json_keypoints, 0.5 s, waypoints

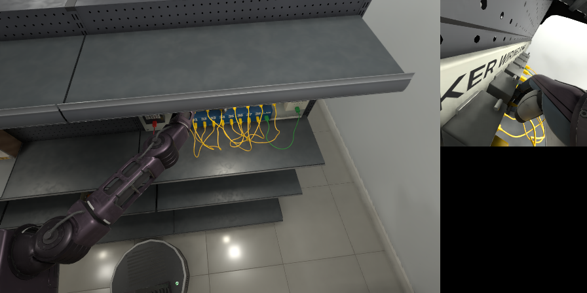R 506 -678 1256, 24 -17 -96, -15 -98 13, 8, tips 12 30 104, 18 50 105, 4 51 105, -11 47 103, -23 45 92. Base. Camera -105 -497 2001, 48 -14 -87, -29 -96 -1
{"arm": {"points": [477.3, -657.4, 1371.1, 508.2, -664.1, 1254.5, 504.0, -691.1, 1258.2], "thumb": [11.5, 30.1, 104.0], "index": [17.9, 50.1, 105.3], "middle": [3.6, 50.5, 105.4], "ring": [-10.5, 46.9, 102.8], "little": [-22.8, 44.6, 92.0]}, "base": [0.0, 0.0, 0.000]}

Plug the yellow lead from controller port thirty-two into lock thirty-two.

{"arm": {"points": [474.9, -657.2, 1371.1, 505.7, -666.8, 1255.1, 502.9, -686.4, 1257.7], "thumb": [18.1, 68.0, 81.0], "index": [16.1, 27.9, 94.4], "middle": [4.1, 38.4, 99.6], "ring": [-9.5, 40.2, 99.9], "little": [-22.8, 44.5, 91.9]}, "base": [0.2, 0.0, 0.001]}
